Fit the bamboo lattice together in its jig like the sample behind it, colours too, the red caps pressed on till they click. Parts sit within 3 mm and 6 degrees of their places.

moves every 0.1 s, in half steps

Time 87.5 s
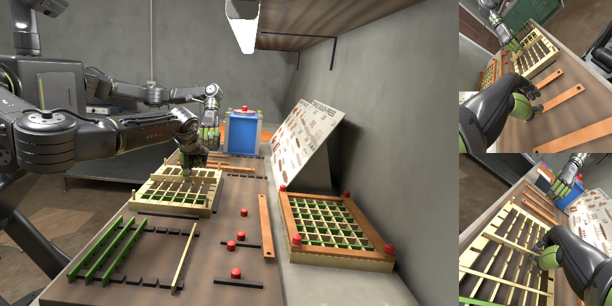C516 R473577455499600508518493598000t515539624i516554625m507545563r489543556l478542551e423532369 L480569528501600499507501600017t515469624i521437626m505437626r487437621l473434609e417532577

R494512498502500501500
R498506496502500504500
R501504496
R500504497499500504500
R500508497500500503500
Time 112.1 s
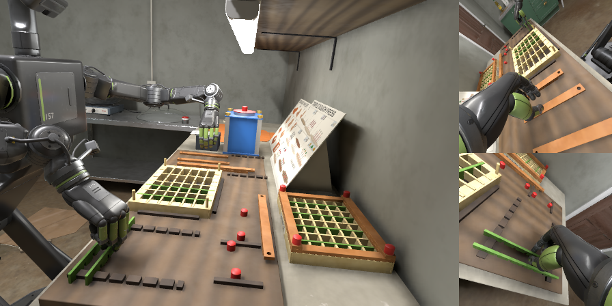C516 R446585375500600501598500482000t515536625i516557626m506544574r490540566l478539560e363522330 L480570528500600499507501600017t515469624i521437626m505437626r487437621l473434609e417532577

Rt500505500i501494500
R498500499t500505500i501494500
Rt500503499
Rt501507497i501492496m500500499r500501499l500500499
R497494500t501511495i501489495m500500497r500500497l501500497
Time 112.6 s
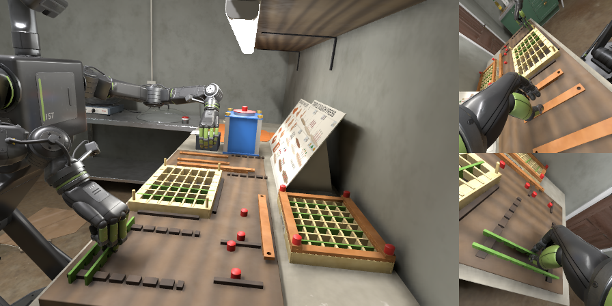C516 R446585375500600501598500482000t515539624i516554626m506544573r490540565l478539559e363522330 L480570528500600499507501600017t515469624i521437626m505437626r487437621l473434609e417532577

R497484500t501512496i502488495
R499470502m500500497r500500497l501501497
R499466502m500500497r500500497
R497476500m500500497r500500497l500500498
Rm500500497r500500497l500500498
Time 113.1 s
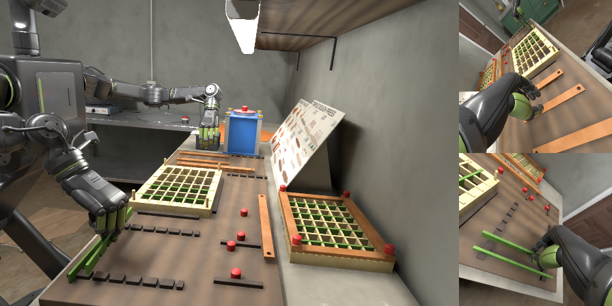C516 R446579375500600501598500482000t515539624i517554626m506544569r490540561l479540555e362521329 L480570528501600499507501600017t515469624i521437626m505437626r487437621l473434609e417532577

hold
Rm500500497r500501497l500501498
R499494504500498500500
R503476515500492500500t502510496m500500497l500501498
R509456530498486499500m500501498r499501499
R516442554498474499500e539494503
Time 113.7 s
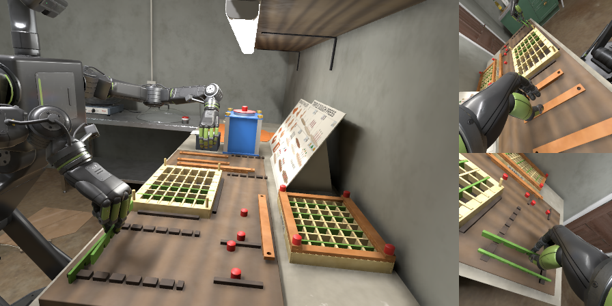C516 R447574378500600501599500487000t515539624i517554626m506544564r490541557l478541552e364520330 L480570528500600499507501600017t515469624i521437626m505437626r487437621l473434609e417532577

R523438577500462500500e559494509
R533458600500450500500m500500499r500502499l500501499e583502518
R540486619498440499500e601510527
R541502625500436497500e605510538
R540508626501434498500e602510543
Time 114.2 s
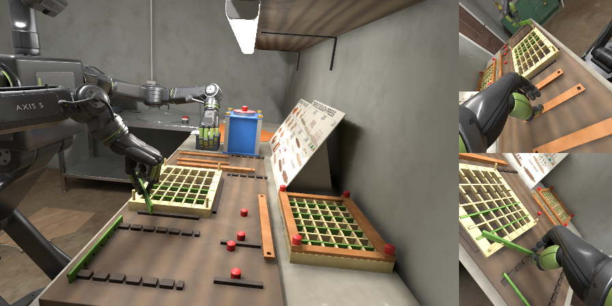C516 R456566407501600500593499536000t515539624i517554626m506545563r490543556l478542551e387521335 L480570528500600499507501600017t515469624i521437626m505437626r487437621l473434609e417531577

R539512628501434498500
R540514626502436497500
R540514626502436497500
R539514624502436497500
R537514614502442497500
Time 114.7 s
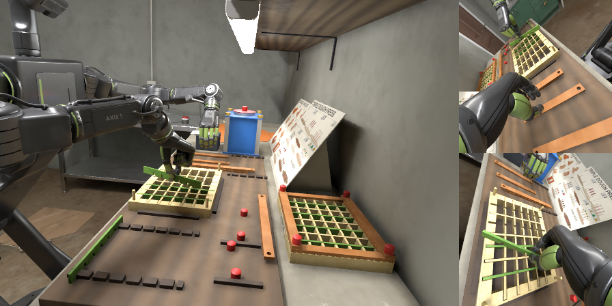C516 R467570442502600501555498584000t515539624i517554626m506545563r490543556l478542551e415526355 L480570528501600499507501600017t515469624i521437626m505437626r487437621l473434609e417532577

R533514600502450497500
R524514578501458498500
R518514555501470498500e534510560
R508510529501484498500
R501506511501492498500
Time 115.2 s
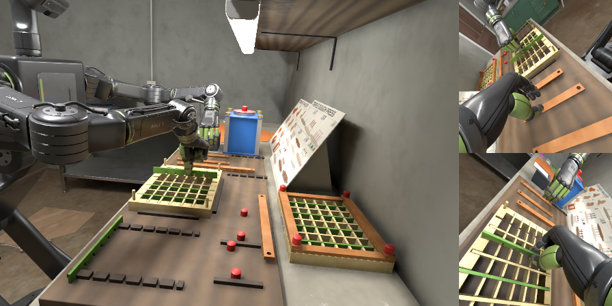C516 R474574462502600503523497597000t515539624i517554626m506545563r490543556l478542551e427529373 L480570528500600499507501600017t515469624i521437626m505437626r487437621l473434609e417532578

R499502502
hold
hold
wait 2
R498498496
hold
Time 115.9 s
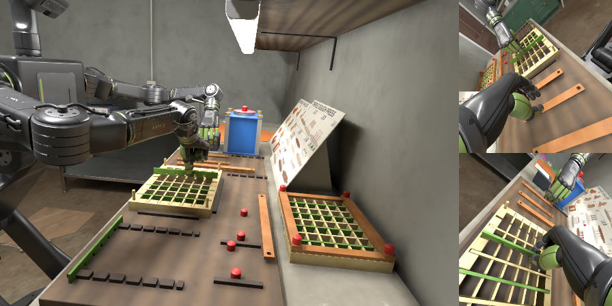C516 R474575462502600503522496597000t515539624i517554626m506545563r490543556l478542551e427530374 L480570528500600499507501600017t515469624i521437626m505437626r487437621l473434609e417532577

hold
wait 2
Rt503511497
hold
hold
R497504500500500497500
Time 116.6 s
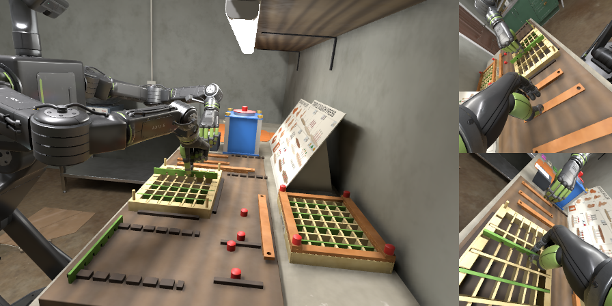C516 R474575462502600503522496597000t516539624i517554626m506545563r490543556l478542551e427530374 L480570528500600499507501600017t515469624i521437626m505437626r487437621l473434609e417532577

R495510503499500494500
R493514502
R493514502
R496510499500500503500
R498506496502500504500
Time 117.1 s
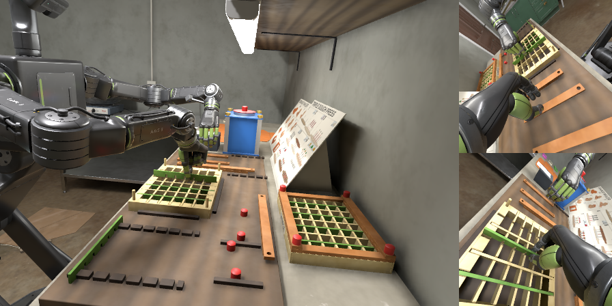C516 R473578463504600503522496597000t516539624i517554626m506545563r490543556l478542551e426531374 L480570528500600499507501600017t515469624i521437626m505437626r487437621l473434609e417532577

R499508494501500506500
R499510494
R500516497
R500522497
hold
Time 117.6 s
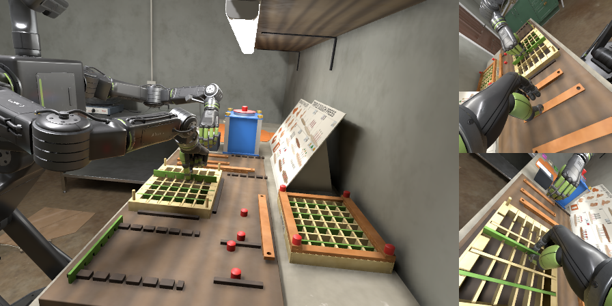C516 R474580463502600504522496597000t516539624i517554626m506545563r490543556l478542551e426533375 L480570528500600499507501600017t515469624i521437626m505437626r487437621l473434609e417532577

R497510498
hold
hold
R497494498
R498482496
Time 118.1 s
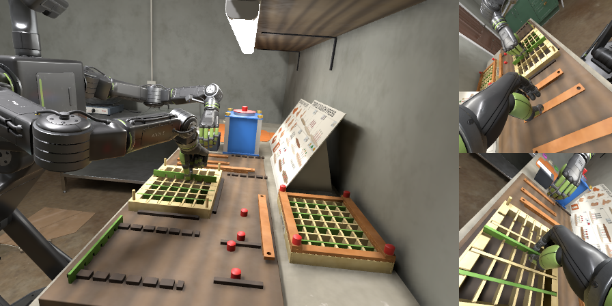C516 R474580463502600503522497597000t516539624i517554626m506545563r490543556l478542551e427533375 L480570528500600499507501600017t515469624i521437626m505437626r487437621l473434609e417532577

R498480496501498496500
R498484493502496491500
R498490493503496490500
R498494496501498493500
hold
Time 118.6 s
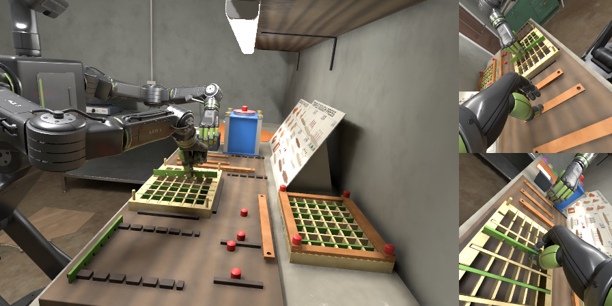C516 R474577462508600504520494598000t516539624i517554626m506545563r490543556l478542551e426532372 L480570528501600499507501600017t515469624i521437626m505437626r487437621l473434609e417532577

R498498499501500498500
hold
hold
R498498499500496503500
R498498499501494506500
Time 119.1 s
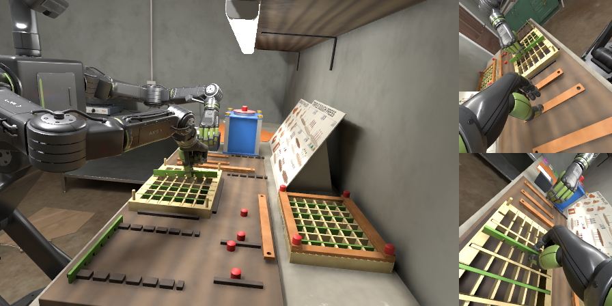C516 R474577462506600505518494598000t516539624i517554626m506545563r490543556l478542551e426532373 L480570528500600499507501600017t515469624i521437626m505437626r487437621l473434609e417532577

R500498500501496506500
hold
hold
R497498498500500500500t500511496
hold
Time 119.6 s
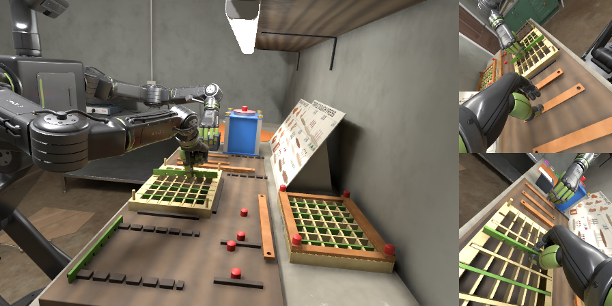C516 R474577462504600505517494598000t516539624i517554626m506545563r490543556l478542551e426532374 L480570528500600499507501600017t515469624i521437626m505437626r487437621l473434609e417532577

hold
R497496498499502494500
R495492496499506492500
R494492498501504493500
R495496496501502496500
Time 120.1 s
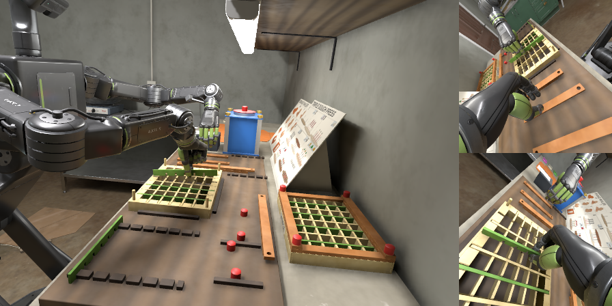C516 R474576462509599505519493598000t515539624i517554626m506545563r490543556l478542551e425532372 L480570528500600499507501600017t515469624i521437626m505437626r487437621l473434609e417532577

R497498498
hold
hold
hold
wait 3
R500500500501502506500
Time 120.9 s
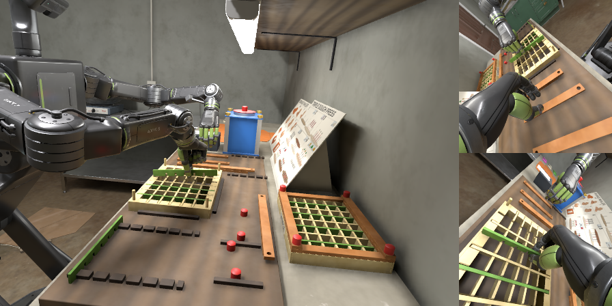C516 R474576462509599505520494598000t515539624i517554626m506545563r490543556l478542551e425532372 L480570528500600499507501600017t515469624i521437626m505437626r487437621l473434609e417532577

R502504504501502511500e507498513
R500508503
R500508500
R494512501
R493514502
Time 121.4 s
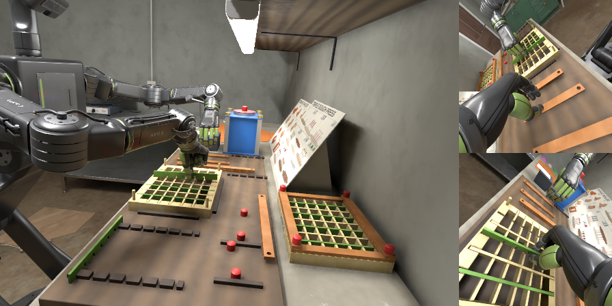C516 R474579463504600505521494598000t515539624i517554626m506545563r490543556l478542551e426532373 L480570528500600499507501600017t515469624i521437626m505437626r487437621l473434609e417532577

R496510499500500503500
R498506496501500506500
R499504494501500506500
R498504496
R500506497t502511496
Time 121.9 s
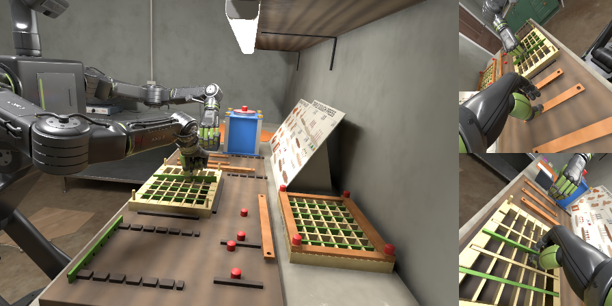C516 R474582462501600505521495598000t515539624i517554626m506545563r490543556l478542551e426534374 L480570528500600499507501600017t515469624i521437626m505437626r487437621l473434609e417532577

R498506499
R498504499
hold
hold
hold
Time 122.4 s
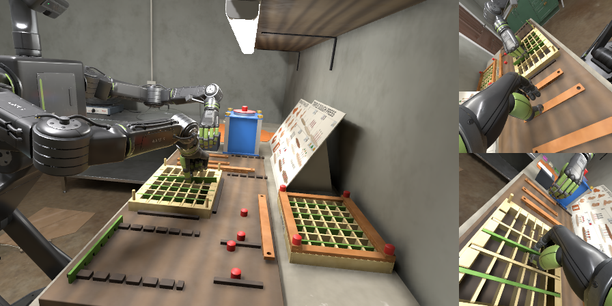C516 R474583463501600505521495598000t516539624i517554626m506545563r490543556l478542551e426535374 L480570528500600499507501600017t515469624i521437626m505437626r487437621l473434609e417532577

R497494498
R497492498
R498492499
R498494499
hold
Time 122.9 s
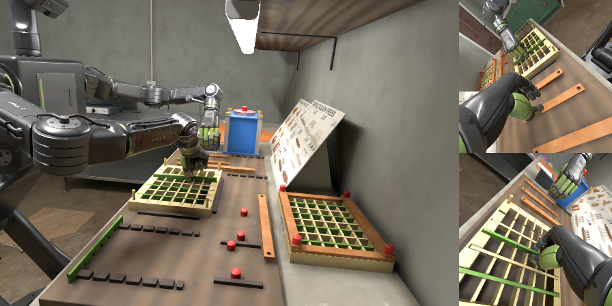C516 R474582463501600505521495598000t516539624i517554626m506545563r490543556l478542551e426534374 L480570528500600499507501600017t515469624i521437626m505437626r487437621l473434609e417532577

R497496498
hold
hold
hold
R496498499500502500500
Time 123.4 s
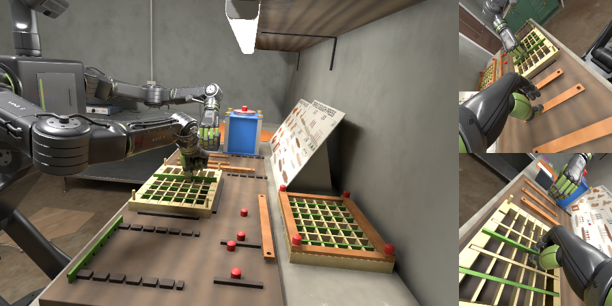C516 R474582463501600505521495598000t516539624i517554626m506545563r490543556l478542551e426534374 L480570528500600499507501600017t515469624i521437626m505437626r487437621l473434609e417532577

R496500499
R497502500499500502500
R497502500500500503500
R498500499
R498500499502500501500
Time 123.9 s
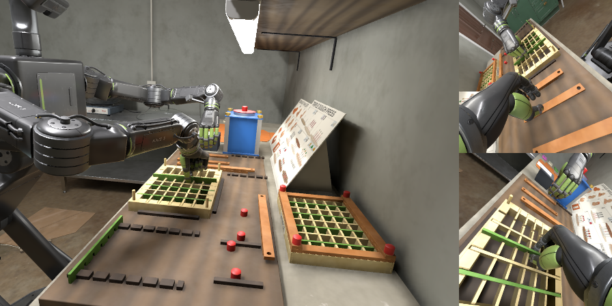C516 R474582463500600505522495598000t516539624i517554626m506545563r490543556l478542551e426535375 L480570528500600499507501600017t515469624i521437626m505437626r487437621l473434609e417532577

R500498497500500503500
hold
hold
hold
Lt500501500i500498500m500500499
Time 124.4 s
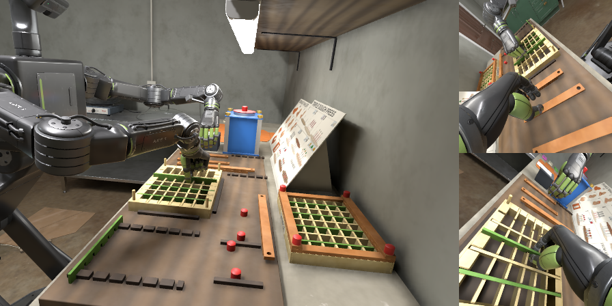C516 R474582463498600505522495598000t516539624i517554626m506545563r490543556l478542551e426535375 L480570528500600499507501600017t515469624i521437626m505437626r487437621l473434609e417532577

Lt500510502i499487502m500507494r501505498l500501500
Lt500525502i497472502m501518476r502518484l503513494
Lt500536499i496465498m501519460r503524465l506524479
Lt500532497i495472496m502508463r502517456l506524461
Lm501501479r501505467l501511462
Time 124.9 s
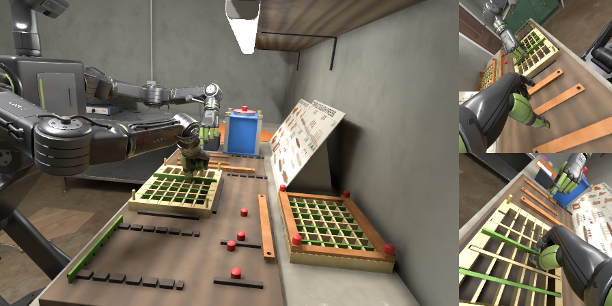C516 R474582463498600505522495598000t516539624i517554626m506545563r490543556l478542551e426535375 L480570528500600499507501600066t515508624i516397625m506457582r490462579l479462577e417532577

Lm500501492l500502476
Lm500500495r500499495l501500492
Lm500499496r500499496l501500495
Lr500500498l501500498
Rt501506498i501493497 L498498499t500485501i500516501m500500499r500499497l500499498
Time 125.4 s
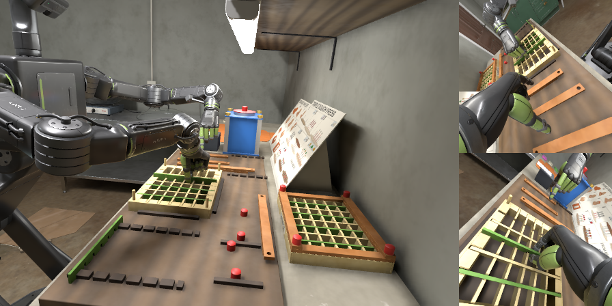C516 R474582463498600505522495598000t516539624i517554626m506545563r490543556l478542551e426535375 L480570528500600499507501600070t515511623i515396624m506456575r490461568l479461560e417532577

R498500499t500501500i500499500 L498502499t500484500i500518498
R498502499t500498500i500502500 L497508498t500486497i500514494
Rt500496500i500504500 L497512498t500491492i501513483
R497492498t500494499i499507499m500500502r500499502l500499501 L497514498t501489485i501511486
R497476498t500495500m500499505r500498504l500499503 L497516498t501490486i501510491
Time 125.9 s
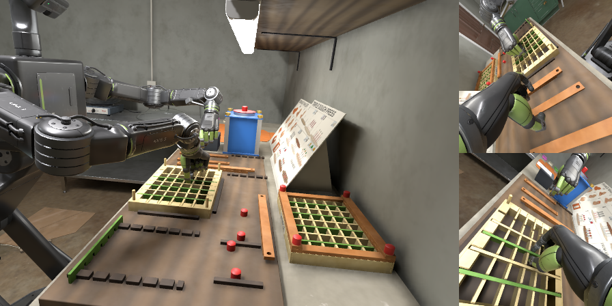C516 R474583463498600505522495598002t515535624i517558625m506545563r490543556l478542551e426535375 L480573528500600499507501600035t516489616i516422610m506457574r490460566l479461560e416533577

R493464489500504500500t500498500i499503500m500499504r500497505l501498506 L497518498t501489491i500503498
R486464473498514499500m500499507r500499506l501499503 L498518499t500496496i500505499
R477474446497526500500m500500504l500500502e474472443 L498516496t500495499
R464486417496540502500m500501504r500500504l501498503 L498516496i500503500
R456494395494552501500m500500502r500500502l501498503 L497518498t500497500
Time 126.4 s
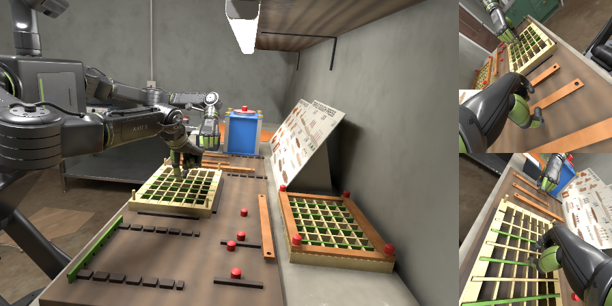C516 R468576448499600503545498589005t515533624i516561626m506544571r490540565l479539557e420528363 L480579528500600499507501600020t516478607i517429608m506457574r490460566l479461560e416535577

R450498386493560502500m500500502r500500502l501499503 L497518498t500502500i500501500
R450498383495562503500m500500502r500500501 L497516498t500499499i500504499m500500498r500500499l500500499
R450498380495562503500m500500502 L498514499t500500499i500501500m500500499r499500500l500501500
R450498380495562506500 L498512499t500496499i500502499m500500499r500500499l500500499
R448500382495562506500 L498510499t501499500i500498500m500500501r500500501l500500501
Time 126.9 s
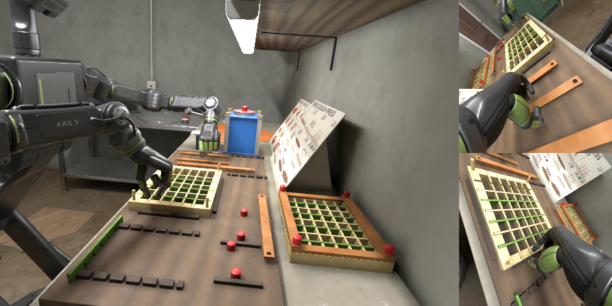C516 R455575416497600499587503550005t515533624i516561626m506543574r490540566l479539559e396525340 L480583527500600499507501600017t516476606i517432607m506457573r490460565l479461559e416537577

R450504380495562506500e405480452 L498506499
R450506380497562507500
R452504384497560507500 L497498500
R457504394497554507500 L499498502
R464506410499546507500
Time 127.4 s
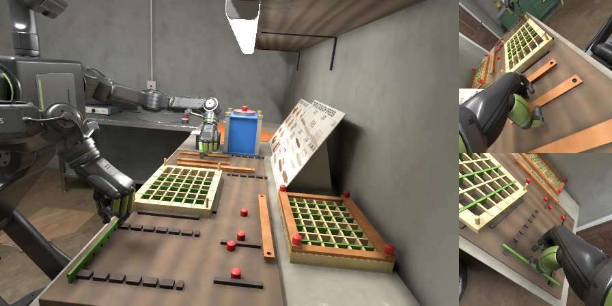C516 R442577385490600500599510497005t515533624i516561626m506543574r490540566l479539559e370521330 L480584527501600499507501600018t517477606i517430607m506457574r490460567l478461560e416538577

R471510431498536506500 Ll500500499
R479508453498524503500
R489504476499512502500
R495502491
R497500498500502500500
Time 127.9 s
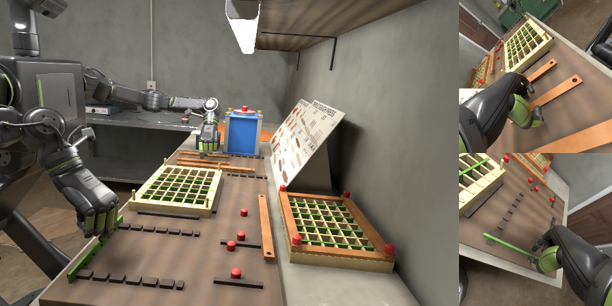C516 R439579375488599502597512481005t515533624i516561626m506543574r490540566l479539559e361520329 L480584527500600499507501600018t517477606i517430607m506457574r490460567l478461559e416538576

hold
hold
hold
R499498502
R499498504 L499498502
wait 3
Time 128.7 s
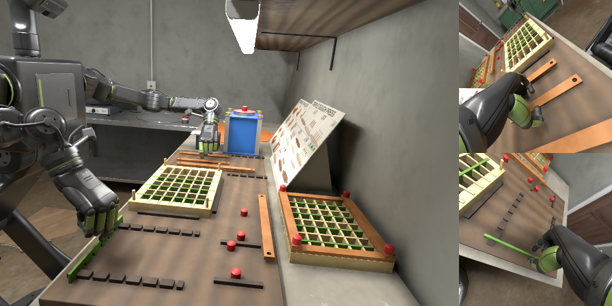C516 R439579376488599502597512480005t515533624i516561626m506543574r490540566l479539559e361520329 L480584528500600499507501600018t517477606i517430607m506457574r490460567l478461559e416538576

R497510500
R497522500500498500500
R497524500
R497520500
hold
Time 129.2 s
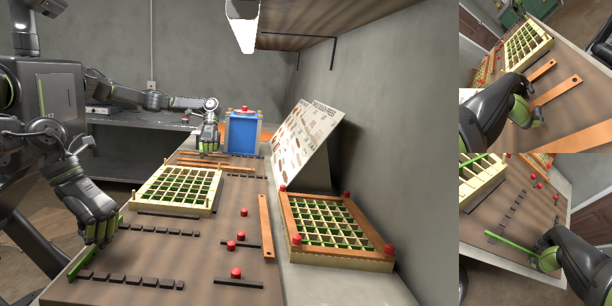C516 R438584376488599502598512481005t515533624i516561626m506543574r490540566l479539559e362521329 L480584528500600499507501600018t517477606i517430607m506457574r490460567l478461559e416538576

R498502499
hold
hold
R499498502t499504500i500495500 L499518502502500501500t500496501i500504501
L499536502
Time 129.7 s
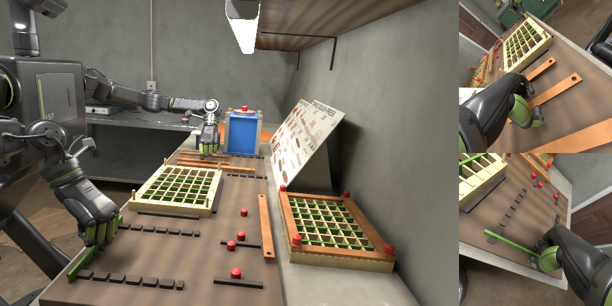C516 R438585376488599502598512481002t515534624i516559626m506543574r490540566l479539559e362521329 L480587528500600500507500600016t517475607i517432608m506457574r490460567l478461559e416538576

Rt500504500i501494500 L497530500t500496500i500505500
Rt500504500i500494500 L497512500t500497500i501505500
R497498500t500504500i500494500 L497502500i501505500
Rt500501500i500497499 Lt500498500i501505500
R497494500t500504498i501493497m500500499 L499502502t500501499i500501499
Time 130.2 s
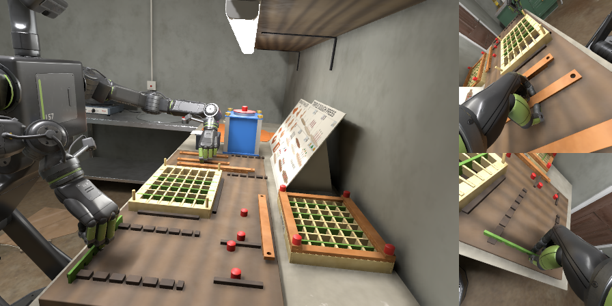C516 R438585376488599502598512481000t515537625i516555626m506543574r490540566l479539559e362521329 L480590528500600500507500600010t517471607i518437608m506457574r490460567l478461559e416540576

R497484500t501508497i502489496m500500497r500500497l500501498 Lt500499498i500502498m500500499r500500498l501500499
R497472500t501511496i502487495l500500497 L498494503t500496498i500504498m500500497r500500497l501500497
R499466502m500500497r500500497l501500497 L499484502t501495498i501505498r500500497
R499476502m500500497r500500497l501500498 L500472500t501495498i501506498m500500497r500500497l501500497
Rm500500497r500500497l501501498 L498466499i501507498m500500497r500500497
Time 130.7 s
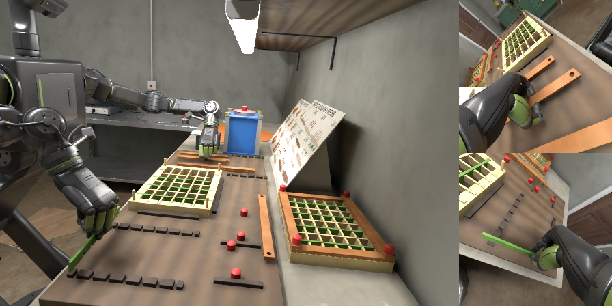C516 R438579376488599502598512481000t515538624i516553626m506544570r490540562l479539556e361520329 L480587528500600500507500600008t518470606i518437608m506456570r490460562l479461556e416539576

Rm500500497r500500497l500500498 L497474500t500495498m500500497r500500497l501499498
Lm500500497r500500497l500500498
Rt502510497m500500497r500501497l500500498
Lm500500497r500499497l500500498
R499494504m500500497l500501498
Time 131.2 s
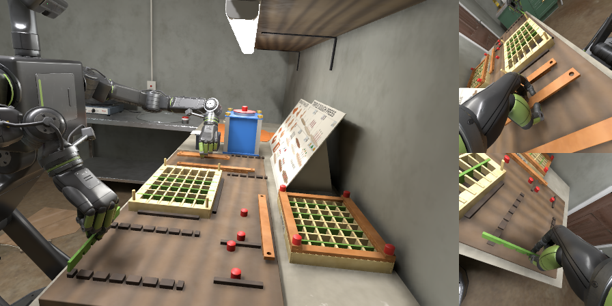C516 R438579376488599502598512481000t515538624i516553625m506544565r490541558l479540553e361520329 L480585528500600500507500600008t518470606i518437608m506456566r490460558l479460553e416538576

R505482517500494500500i502489496r499501498 Lm500500497
R511468534500484500500 Lm500499498r500499499l500499499
R518450555498476499500t502511496m500501498r500501499l500501499
R524440573500470497500e565490508
R532452592501462496500e580490515 Lm500499499r499499499l500499499
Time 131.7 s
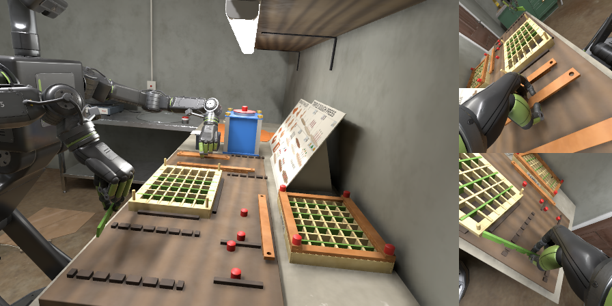C516 R443568390490599499599510502000t515539624i516554626m506545563r490542556l478541551e371519331 L480584528500600500507500600009t518470606i518437608m506455563r490459557l478459552e416538576

R536472603501456496500e591502524
R537488611502452497500e601510537
R538498612502452497500e599512543
R538504612502452497500e597512552
R538508612504452495500e589512556
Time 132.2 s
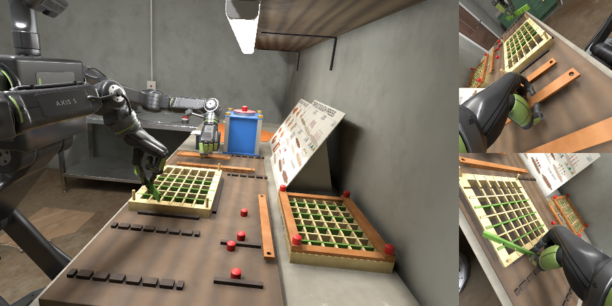C516 R454567421493600496589508546000t515539624i516554626m506545562r490542556l478541551e398521341 L480585528500600500507500600009t518470606i518437608m506455562r490458556l478458551e416538576

R537510611504452495500e584510562
R537510611504452495500
R538510610504452495500
R538510610505452497500
R538510610505452497500
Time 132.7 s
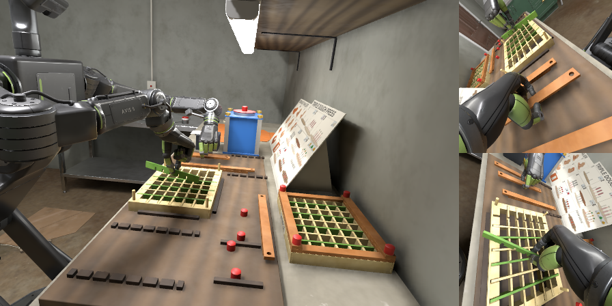C516 R465570452498600497559504581000t515539624i516554626m506545562r490542556l478541551e419524361 L480585528500600500507500600009t518470606i518437608m506455562r490458556l478458551e416538576

R539510608505454497500
R537510598504456498500
R531510586504460498500
R523510567504470498500
R517512549504480498500e516508557 Lt499496498i502508496r500499499
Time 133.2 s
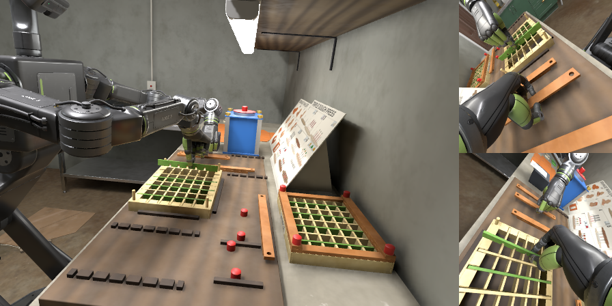C516 R474573477499600500527500596000t515539624i516554626m506545562r490542556l478541551e431529385 L480585528500600500507500600009t518470606i518437608m506455562r490458556l478458551e416538576

R510510526502488497500
R504506508501494498500
hold
hold
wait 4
R498498496
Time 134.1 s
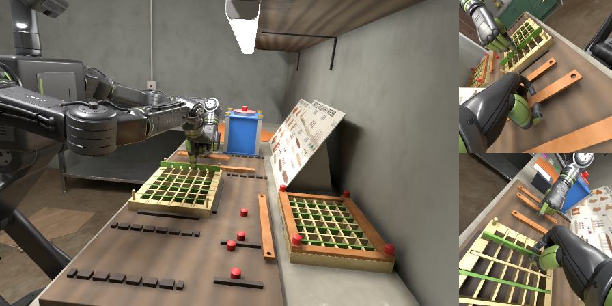C516 R475575479500600500523500597000t515539624i516554626m506545562r490542556l478541551e433530390 L480585528500600500507500600009t518470607i519437608m506455562r490457556l478458551e416538576

hold
hold
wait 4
R494502501500498497500
R495506503499496494500
R495510503
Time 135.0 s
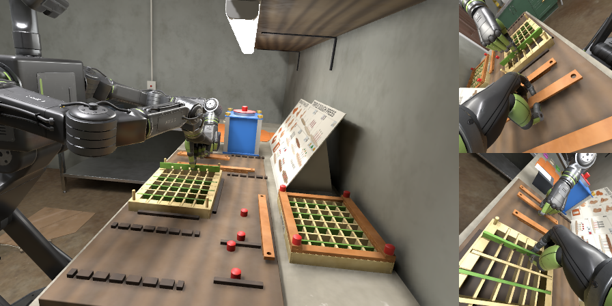C516 R475576479502600500521499598000t515539624i516554626m506545562r490542556l478541551e432530390 L480585528500600500507500600009t518470607i519437608m506455562r490457556l478458551e416538576

R493514502
R494512498
R498508496500500503500
R499504494501500506500
R498504496501500506500
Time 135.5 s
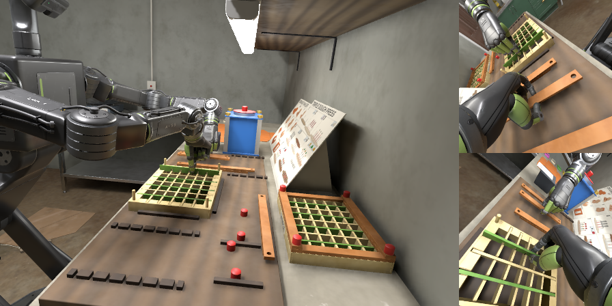C516 R474579479500600500521500598000t515539624i516554626m506545562r490542556l478541551e432532390 L480585528500600500507500600009t518470607i519437608m506455562r490457556l478458551e416538576

R500508497
R498510499
R497506498
R497502498
Rt502509497i502487495r499501499l500501500
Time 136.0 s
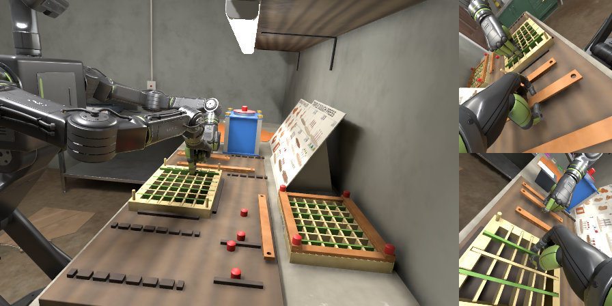C516 R475581479499600500521500598000t515539624i516554626m506545562r490542556l478541551e432534390 L480585528500600500507500600009t518470607i519437608m506455562r490457556l478458551e416538576

hold
Rt502507498i502491497
R498500499t501503499i501497499r501500500l500499500
R498504499t500499500i500501500r501499501 L497496495
R497506498t500497500i499503500 L495488481
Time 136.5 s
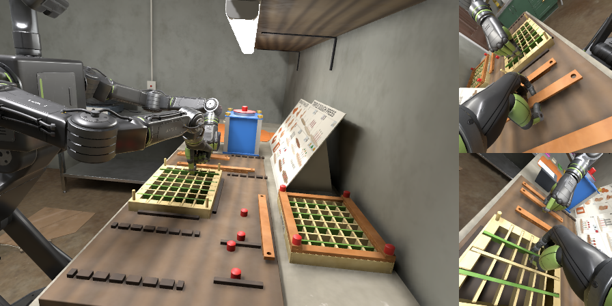C516 R475582479499600500521500598000t515538624i517555626m506545562r490542556l478541551e432534391 L480585528500600500507500600009t518470607i519437608m506455562r490457556l478458551e416538576

R497500498t500495500i499505500 L492480465
R497482498t500492500i499509499m500499505r500499504l501499504 L488472447
R501466496500502500500t500496500i499507499m500499504l501499503 L487464433501498498500e516490490
R512466482500510500500i499504500m500499507r499499507l501499506 L484460423e518490487
R524474463501520498500m500500504 L482460419498498499500e523494480
